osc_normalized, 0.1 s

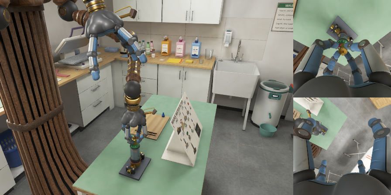R 713 -291 647, 34 -3 -94, -16 -99 -3, 195, tips 0 -110 179, 109 0 179, 0 109 179, -109 0 179. L 681 -107 194, 0 0 -100, 99 -12 0, 24, tips 0 24 178, 28 -1 177, 0 -20 178, -24 -1 178. Base. Camera 1048 -891 847, -32 84 -43, 94 35 0

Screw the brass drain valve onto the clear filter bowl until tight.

[0.000, 0.000, 0.000, 0.000, 0.000, 0.000, -1.00, 0.000, 0.000, 0.000, 0.000, 0.000, 0.000, 0.000, 0.000, 0.000, 0.000, 0.000, 0.000, 0.001, 0.001, 0.005, 0.001, 0.007, -0.290, 0.90, 0.000, 0.000, 0.000, 0.000, 0.000, 0.000, 0.000, 0.000, 0.000, 0.000, 0.000, 0.000, 0.000, 0.000, 0.000]
